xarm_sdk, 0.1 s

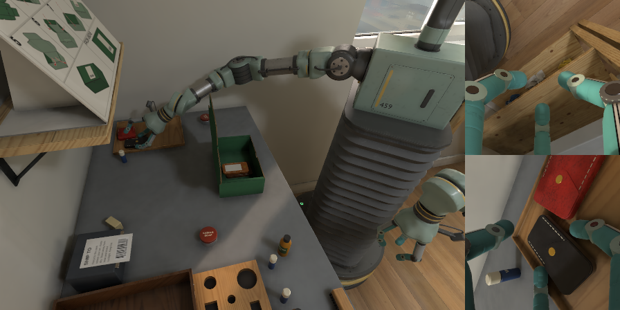R 407 -881 36, 47 -66 -59, -33 49 -80, 67, tips 0 -43 147, 36 21 147, -36 18 146. L 448 81 33, 5 -5 -100, 85 53 2, 39, tips 0 28 147, 24 -14 146, -24 -14 147. Base. Camera 977 -180 696, -67 -31 -67, -44 90 2
right.set_servo_cartesian([406.8, -881.3, 36.1, -126.4, 0.6, -145.0])
right.set_gripper_position(401)
right.move_thumb(0.0, -42.5, 146.7)
right.move_index(35.7, 20.5, 146.7)
right.move_middle(-36.4, 18.3, 146.3)
left.set_servo_cartesian([447.7, 81.3, 33.3, 179.0, 4.0, 122.2])
left.set_gripper_position(235)
left.move_thumb(0.0, 27.7, 146.9)
left.move_index(24.1, -13.8, 146.3)
left.move_middle(-23.7, -14.0, 146.7)
base.move(0.0, 0.0, 0.0)

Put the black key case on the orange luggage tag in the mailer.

right.set_servo_cartesian([402.4, -884.2, 33.9, -126.4, 0.1, -144.9])
right.set_gripper_position(412)
right.move_thumb(0.0, -42.6, 146.7)
right.move_index(36.1, 20.7, 146.8)
right.move_middle(-36.4, 23.3, 147.3)
left.set_servo_cartesian([447.8, 80.9, 33.3, 179.0, 4.0, 122.2])
left.set_gripper_position(239)
left.move_thumb(0.0, 27.9, 147.0)
left.move_index(24.4, -14.4, 146.5)
left.move_middle(-24.2, -13.9, 146.8)
base.move(-0.1, -0.1, 0.0)
